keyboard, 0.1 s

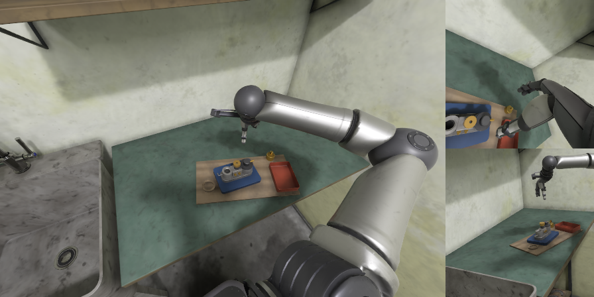R 80 406 439, 0 100 0, 34 0 94, 76, tips 13 -6 104, 20 81 106, 5 85 105, -9 34 56. Base. Head -30 48. Camera 646, 0 74 67, 100 0 0

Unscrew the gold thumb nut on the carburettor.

> a5 f17 s4 x17 thumb 0 4 0 index 0 3 0 middle 0 -3 0
